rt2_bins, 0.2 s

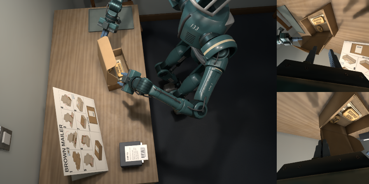R 581 -155 1020, 60 44 -67, -65 75 -9, 2. L 555 163 1083, 33 -67 -66, 64 68 -37, 40. Base. Camera 647 688 2083, -13 -39 -91, -94 33 0

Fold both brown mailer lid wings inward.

0 128 128 128 128 128 128 250 128 127 125 151 99 123 162 128 128 128
